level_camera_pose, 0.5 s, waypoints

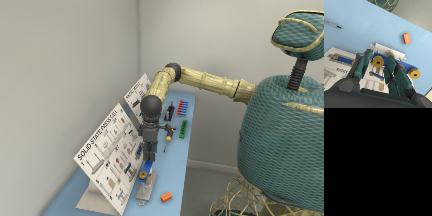R -31 592 690, -1 100 -1, -11 -1 -99, 44. Base. Camera 737, 2 47 88, 100 -3 0
R492648422499600499489499401044 B500500500

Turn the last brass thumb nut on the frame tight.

R492648422499600499574500433022
